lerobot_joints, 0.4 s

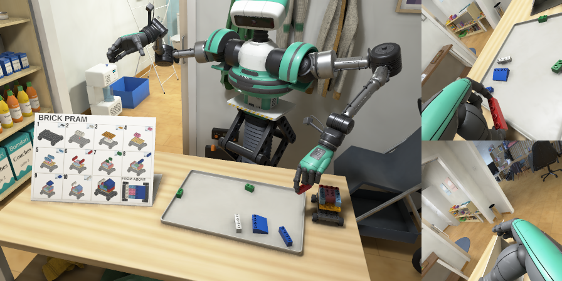R joints 65 62 -33 121 -134 66 -60, 569 -209 436, 65 68 -34, 71 -70 -3, 96, tips 15 -12 123, 21 106 124, 4 106 125, -13 107 122, -28 104 102. L joints 37 112 -56 114 102 -27 -4, 399 466 111, 0 0 -100, -99 15 0, 38, tips 15 -11 124, 16 -83 126, 7 -45 63, -11 -43 56, -22 -42 51. Torso joints 294. Camera 1230 801 732, -65 -58 -48, -67 74 2
{"right_j1.pos": 64.9, "right_j2.pos": 62.2, "right_j3.pos": -32.7, "right_j4.pos": 120.7, "right_j5.pos": -134.3, "right_j6.pos": 66.4, "right_j7.pos": -60.0, "right_grip.pos": 100, "right_thumb_x.pos": 15.0, "right_thumb_y.pos": -12.0, "right_thumb_z.pos": 123.1, "right_index_x.pos": 21.1, "right_index_y.pos": 105.6, "right_index_z.pos": 124.2, "right_middle_x.pos": 4.0, "right_middle_y.pos": 106.3, "right_middle_z.pos": 125.3, "right_ring_x.pos": -12.5, "right_ring_y.pos": 106.7, "right_ring_z.pos": 121.6, "right_little_x.pos": -28.1, "right_little_y.pos": 104.4, "right_little_z.pos": 102.2, "left_j1.pos": 37.5, "left_j2.pos": 111.7, "left_j3.pos": -56.0, "left_j4.pos": 114.2, "left_j5.pos": 102.2, "left_j6.pos": -27.1, "left_j7.pos": -4.1, "left_grip.pos": 40, "left_thumb_x.pos": 14.7, "left_thumb_y.pos": -11.1, "left_thumb_z.pos": 124.4, "left_index_x.pos": 16.2, "left_index_y.pos": -83.2, "left_index_z.pos": 125.5, "left_middle_x.pos": 6.6, "left_middle_y.pos": -45.1, "left_middle_z.pos": 62.5, "left_ring_x.pos": -10.5, "left_ring_y.pos": -43.1, "left_ring_z.pos": 55.6, "left_little_x.pos": -22.1, "left_little_y.pos": -41.9, "left_little_z.pos": 50.9, "t1.pos": 293.5}

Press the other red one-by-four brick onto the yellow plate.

{"right_j1.pos": 64.9, "right_j2.pos": 62.2, "right_j3.pos": -32.7, "right_j4.pos": 120.7, "right_j5.pos": -134.3, "right_j6.pos": 66.4, "right_j7.pos": -60.0, "right_grip.pos": 100, "right_thumb_x.pos": 14.9, "right_thumb_y.pos": -12.0, "right_thumb_z.pos": 123.1, "right_index_x.pos": 21.1, "right_index_y.pos": 105.6, "right_index_z.pos": 124.3, "right_middle_x.pos": 3.9, "right_middle_y.pos": 106.3, "right_middle_z.pos": 125.3, "right_ring_x.pos": -12.6, "right_ring_y.pos": 106.7, "right_ring_z.pos": 121.6, "right_little_x.pos": -28.1, "right_little_y.pos": 104.3, "right_little_z.pos": 102.2, "left_j1.pos": 50.2, "left_j2.pos": 108.1, "left_j3.pos": -62.6, "left_j4.pos": 102.6, "left_j5.pos": 126.1, "left_j6.pos": -42.6, "left_j7.pos": -45.2, "left_grip.pos": 24, "left_thumb_x.pos": 16.8, "left_thumb_y.pos": -40.0, "left_thumb_z.pos": 119.4, "left_index_x.pos": 17.8, "left_index_y.pos": -54.8, "left_index_z.pos": 120.0, "left_middle_x.pos": 6.6, "left_middle_y.pos": -45.1, "left_middle_z.pos": 62.4, "left_ring_x.pos": -10.3, "left_ring_y.pos": -42.8, "left_ring_z.pos": 55.6, "left_little_x.pos": -21.4, "left_little_y.pos": -41.0, "left_little_z.pos": 51.6, "t1.pos": 293.5}
